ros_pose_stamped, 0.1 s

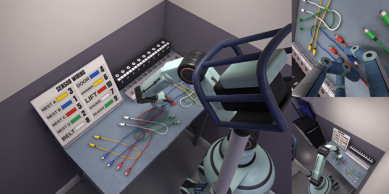R 405 -9 75, -11 -64 -76, 12 75 -65, 26, tips 0 28 102, 15 9 147, -15 9 147. Base. Camera -89 673 1240, 41 -43 -80, -72 -70 0
pose: {position: {x: 0.4048, y: -0.0094, z: 0.0746}, orientation: {x: -0.078, y: -0.935, z: 0.343, w: 0.032}}
gripper: {position: 0.0259}
thumb: {thumb_x: 0.0000, thumb_y: 0.0280, thumb_z: 0.1022}
index: {index_x: 0.0151, index_y: 0.0088, index_z: 0.1469}
middle: {middle_x: -0.0151, middle_y: 0.0088, middle_z: 0.1469}
base: {forward: 0.0000, left: 0.0000, turn_left: 0.000}

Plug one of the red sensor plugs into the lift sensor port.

pose: {position: {x: 0.4040, y: -0.0130, z: 0.0707}, orientation: {x: -0.078, y: -0.936, z: 0.343, w: 0.033}}
gripper: {position: 0.0258}
thumb: {thumb_x: 0.0000, thumb_y: 0.0280, thumb_z: 0.1017}
index: {index_x: 0.0150, index_y: 0.0087, index_z: 0.1470}
middle: {middle_x: -0.0150, middle_y: 0.0087, middle_z: 0.1470}
